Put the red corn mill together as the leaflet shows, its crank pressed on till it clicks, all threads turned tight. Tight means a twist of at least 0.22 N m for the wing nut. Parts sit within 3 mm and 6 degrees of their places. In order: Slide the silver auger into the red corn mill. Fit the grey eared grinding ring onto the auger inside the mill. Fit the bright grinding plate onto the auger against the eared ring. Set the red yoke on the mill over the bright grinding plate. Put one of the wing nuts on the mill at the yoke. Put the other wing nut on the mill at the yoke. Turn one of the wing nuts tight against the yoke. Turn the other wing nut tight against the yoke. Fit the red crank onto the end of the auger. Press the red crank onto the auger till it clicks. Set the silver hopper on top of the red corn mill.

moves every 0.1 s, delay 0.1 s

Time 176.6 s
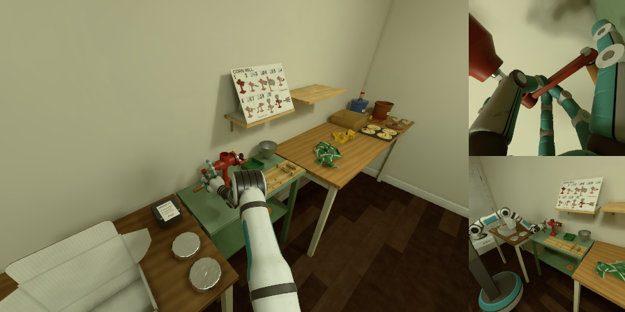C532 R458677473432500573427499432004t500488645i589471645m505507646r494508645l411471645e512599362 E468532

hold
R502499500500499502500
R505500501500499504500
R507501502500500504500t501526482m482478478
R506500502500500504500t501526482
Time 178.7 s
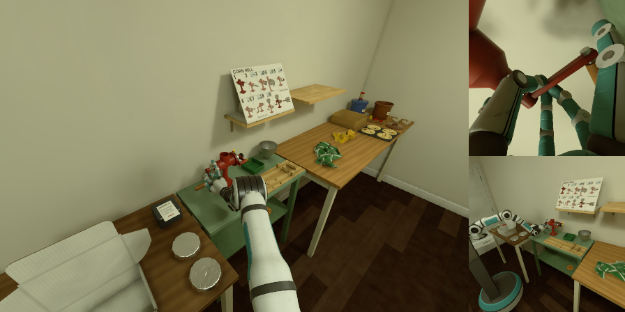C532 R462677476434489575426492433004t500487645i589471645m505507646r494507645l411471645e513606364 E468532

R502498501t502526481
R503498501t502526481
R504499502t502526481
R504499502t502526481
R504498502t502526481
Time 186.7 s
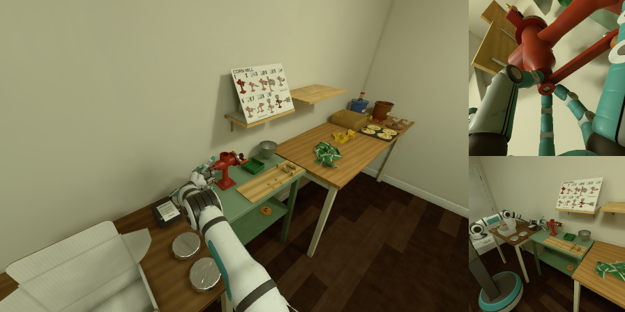C532 R465669478551497586414491550021t500480646i611464630m511515646r490515646l388464630e479612353 E468532

Ri494502505r515478482l506502505
Rt500529478i493502506l506502505
Rt500529479i495502504r514477482l506502505
Ri497501502l506502504
Rl506502504
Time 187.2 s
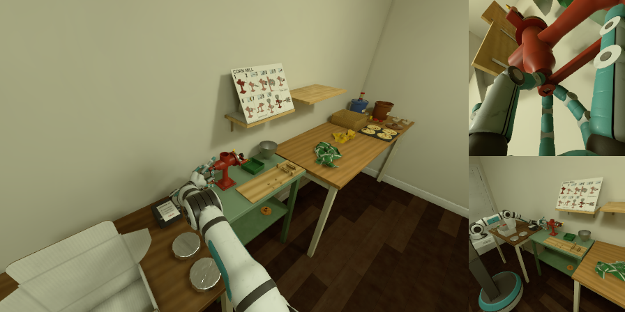C532 R465669478551497586414491550019t500483645i602467639m510514646r490515646l397466638e479612353 E468532

Rm485477481l505502503
Ri497501502l506502504
hold
Ri497501502l505502503
R500498499l502501501
hold
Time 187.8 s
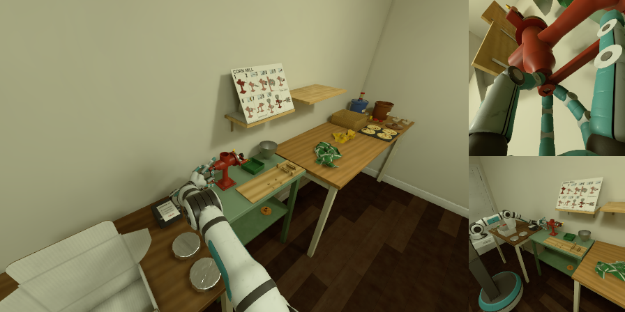C532 R465669478551497586414491550019t500483645i597468642m510514646r490515646l406469643e479612353 E468532

Rr513476481l501500500
hold
Ri499500500l502500501
Rl503501501
R501498500500503503500
R501497501499506507500i497501502m486477482
R501498501499506508500
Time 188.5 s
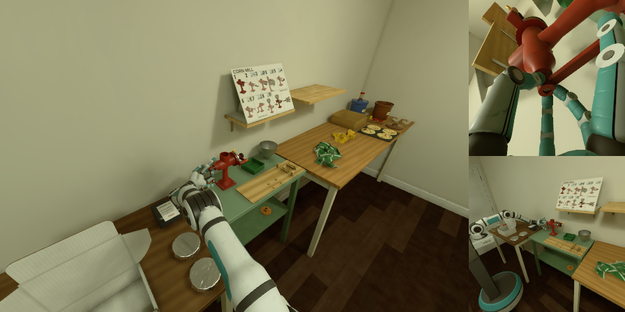C532 R465669478552498585415490552019t500482645i596469642m510514646r490515645l410471645e479613353 E468532

R502498501499506507500
R502498500499504505500
Ri500500499m484478482r511476483
hold
hold
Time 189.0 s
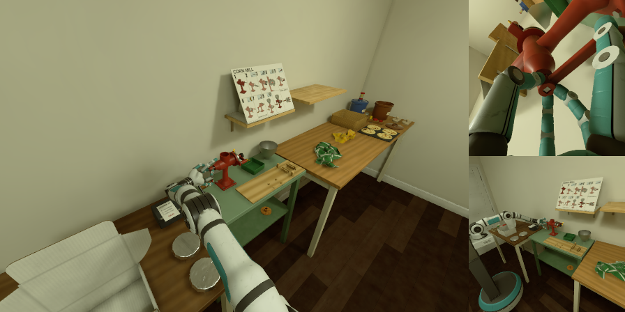C532 R465668478559506580421482559018t500482646i593470644m511513645r491515645l411471645e478616353 E468532

Ri497501501
hold
R503499499
hold
hold
hold
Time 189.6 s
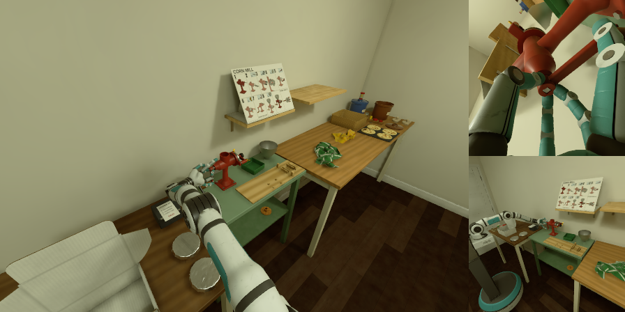C532 R466669478559506580421482559018t500482646i590471645m510513645r491515645l411471645e478616353 E468532

R502498501499502502500r510475483
R502497501497504503500
R503498502498503502500
R504498502
R505499502
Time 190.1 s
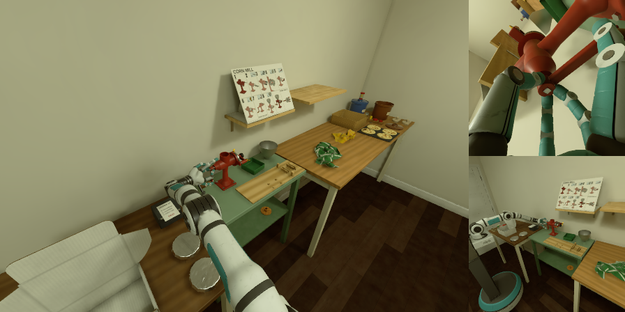C532 R466668479562509578424482563018t500482646i590471645m510513645r490514645l411471645e478618353 E468532

R505498502
R506498503
R506498503
R507498504
R509499505
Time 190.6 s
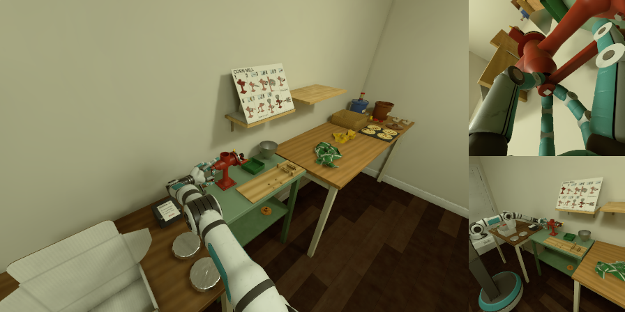C532 R468668480562509578424482563018t500482646i590471645m510513645r491514645l411471645e479618354 E468532

R510499505
R511499506
Rm486478483r510475482
R511498506m484478482r514479483
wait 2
R507499503496500497500
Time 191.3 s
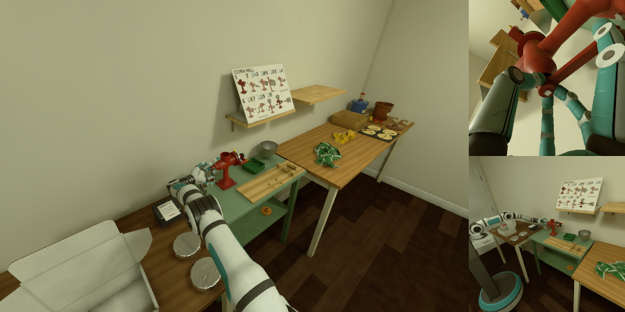C532 R469668481562509578424482563018t500483645i590471645m510514645r491515644l411471645e480619355 E468532

R504499501493500494500
R501498499493500493500
R500498498494500493500
R501498498496500496500
hold
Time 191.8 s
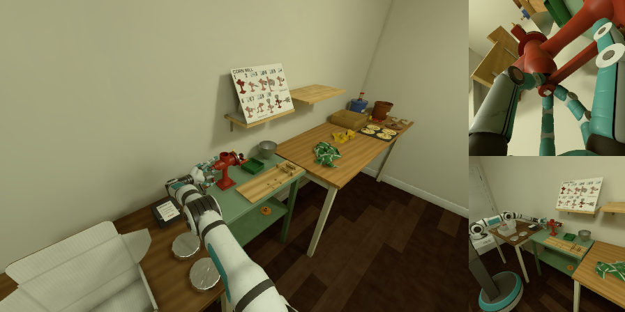C532 R467668480563511577423495564019t500483645i590471645m510514645r491515645l411471645e478619353 E468532

R501498499
hold
hold
R500499498505500503500
R500499498510500507500
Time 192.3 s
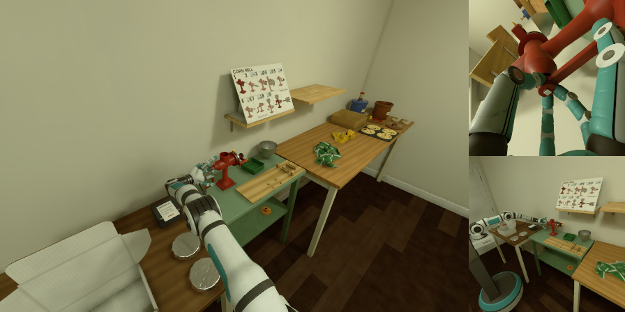C532 R467668480563512577423497564019t500483645i590471645m510514645r491515645l411471645e478619353 E468532

R500499499510501507500
R501499499508501506500
R501499499505500504500
hold
hold
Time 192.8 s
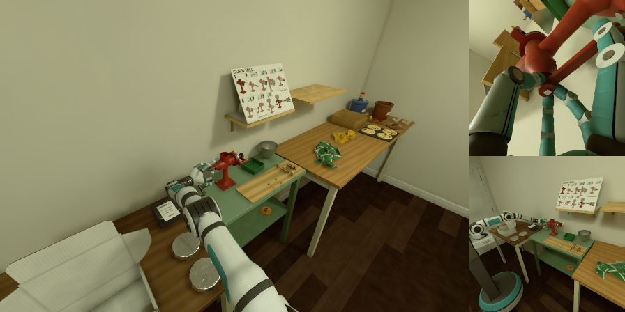C532 R467669480563507577425479563018t500483645i590471645m510513645r492515645l411471645e478621353 E468532

R501498499496500496500
R501498500491500492500
R502498500490501491500
R502498499491500492500
R502498499495500495500
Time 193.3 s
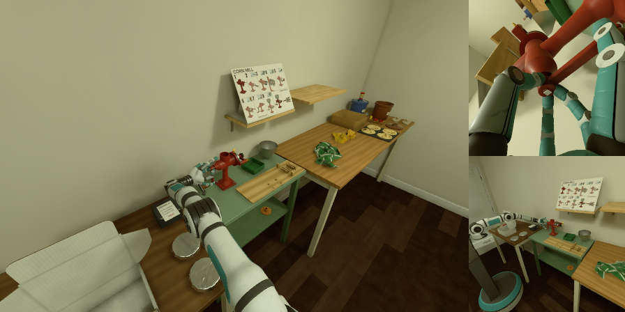C532 R467668480564509576424493565018t500483645i590471645m510513645r491515645l411471645e478622353 E468532

hold
hold
hold
R501498499505500504500
R501499499511500508500
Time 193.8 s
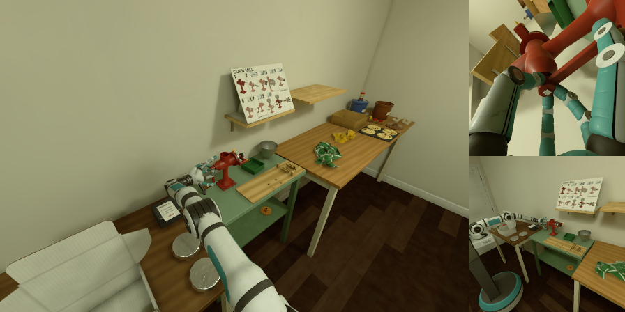C532 R467668480565510576424499565018t500483645i590471645m510513645r491515645l411471645e478622353 E468532

R501500499512500509500t500529478m483479482
R501499499510500507500
R501499499506500504500
hold
hold
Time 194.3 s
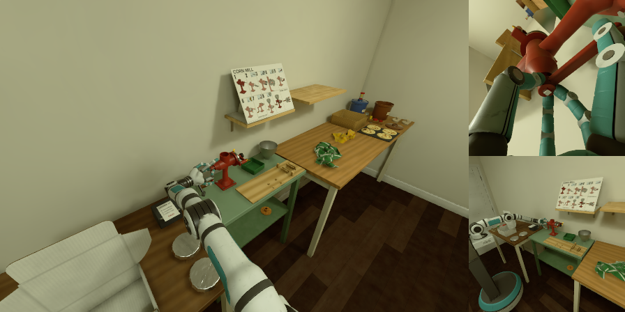C532 R467669480564505577426478563018t500483645i590471645m510513645r492515645l411471645e478623353 E468532

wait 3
R501499498
hold
hold
R501498499495500496500
R501498499490500491500
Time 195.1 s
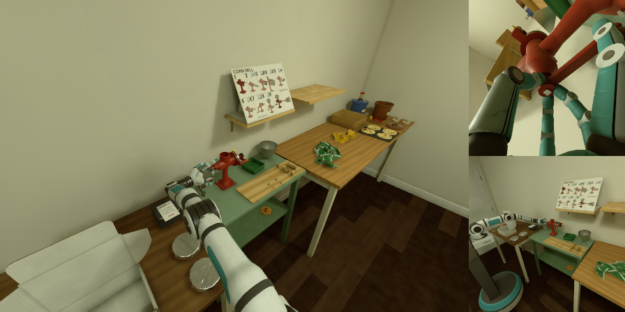C532 R467669480564505577426478563018t500483645i590471645m510513645r491515645l411471645e478623353 E468532

R501498499489500490500
R501498498491500492500
R501498498495500495500
hold
hold
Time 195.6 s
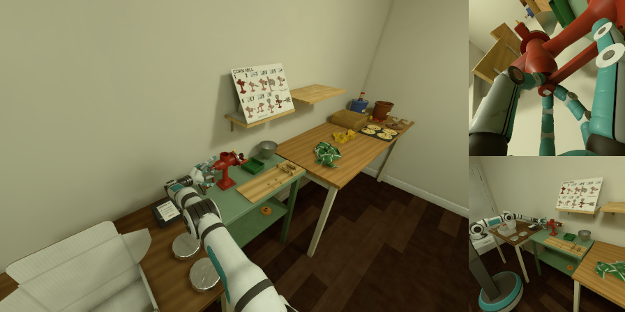C532 R467669479565508576424500565019t500483645i590471645m510514645r491515645l411471645e478623353 E468532

R501498499503500503500
R502498499506500505500
R502499499507500505500
R502499499506500504500
hold
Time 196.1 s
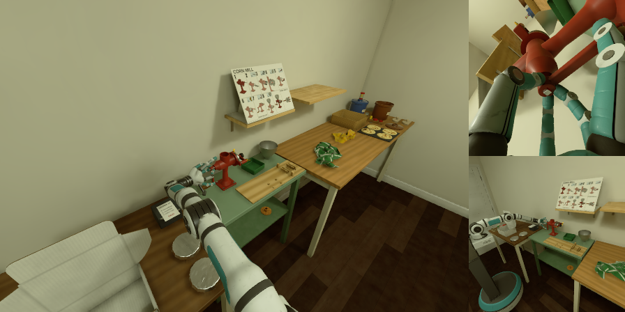C532 R467669479564507576424491565018t500483645i590471645m510513645r491515645l411471645e478623353 E468532

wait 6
Rt500516491m490489493r507488493
Rt500499500m500499500r500499500
Rm500501500r500501500
R503499500
Rt500500499m500500499r500500499
Rm500500499r499500499
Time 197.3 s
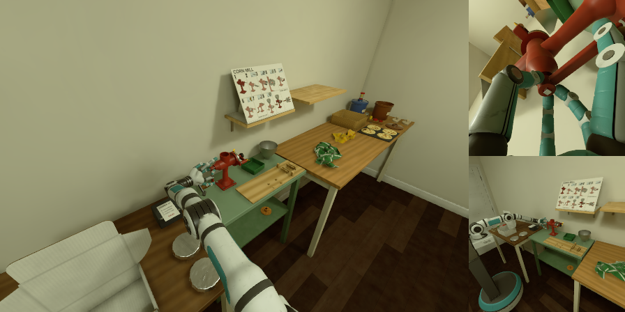C532 R467668480564506576425488565023t500480646i590471645m511515646r491517645l411471645e478623353 E468532

Rt500497500m502502500r497502500
Rt500497500m502502500
Rm502502500r498502500
Ri509497495m502503500r499501500l491497495
R498499496t500498501i516495491r498501501l484495491
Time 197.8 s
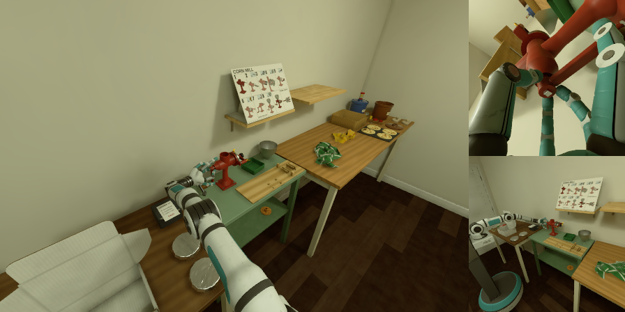C532 R467669480564506576425488565029t500477645i590471645m513517646r488519645l411471645e478623354 E468532

R494498490i516495490m501502501l484495490
R488497483t500498501i514496490m501502501r498501501l486495490
R483497477i509497493r498501501l490497492
R487496477500501504500i506498495
R499495482499502511500i503499497
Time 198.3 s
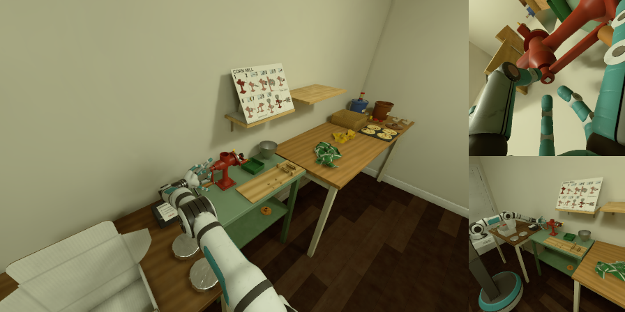C532 R461668472564506576424488564034t500475646i610464631m515520646r486520646l390464632e475618351 E468532

R508493488499503516500i502499498l498499498
R513493491500505518500
R514494494501506518500
R513494496501505518500
R513494496502505518500
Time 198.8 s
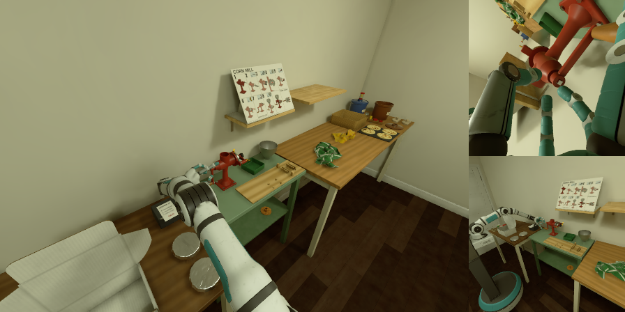C532 R465666466565526572437466569034t500475646i613463629m515520647r485520646l387463629e476602348 E468532

R514494497502506517500
R513494498502507517500
R512493498503507517500
R512494498503507517500
R512494499503507516500
